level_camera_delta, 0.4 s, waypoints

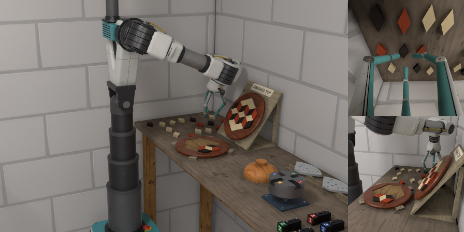R 187 736 2355, -12 96 23, -99 -14 8, 43, tips 0 -28 199, 24 14 199, -24 14 200. Base. Camera 1596, 0 30 95, 100 0 0

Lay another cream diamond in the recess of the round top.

R521510616509554500499t500500500i500500500m500500500 B500500500
